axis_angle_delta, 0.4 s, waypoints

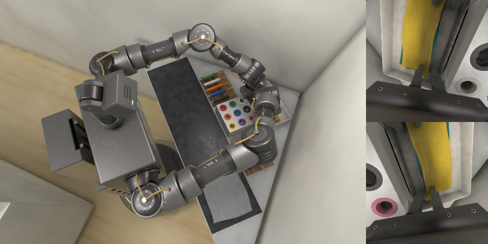R 658 -81 857, 19 -1 -98, 98 -1 19, 20. L 658 52 856, 19 0 -98, -98 1 -19, 20. Base. Camera 186 -352 1969, 8 35 -93, 93 -38 -6

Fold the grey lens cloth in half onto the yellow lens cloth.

right position: -0.8 -0.1 9.1
left position: -0.8 0.0 9.1
base: 0.0 0.0 0.0
